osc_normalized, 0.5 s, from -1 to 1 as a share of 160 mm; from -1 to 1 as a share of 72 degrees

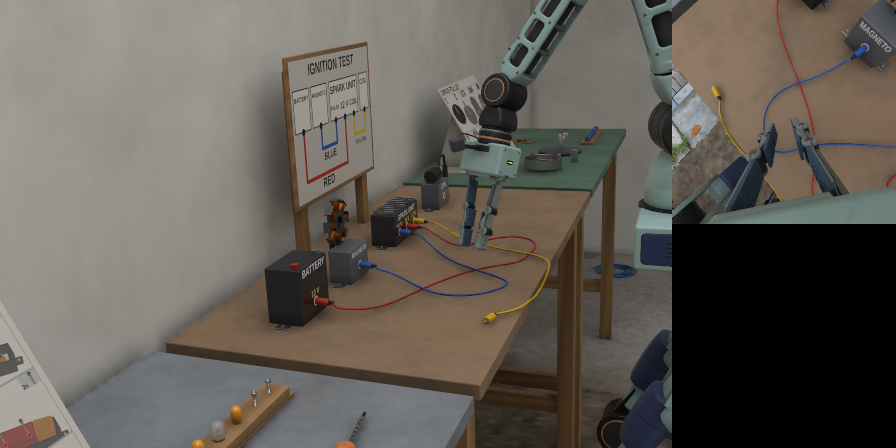R 392 134 956, 16 28 -95, 89 -46 2, 27. Base. Camera 7 1596 1414, 40 -87 -27, -91 -40 -7

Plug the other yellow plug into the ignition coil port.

[-0.349, 0.770, -0.089, -0.010, 0.005, 0.253, 0.60, 0.000, 0.000, 0.000]
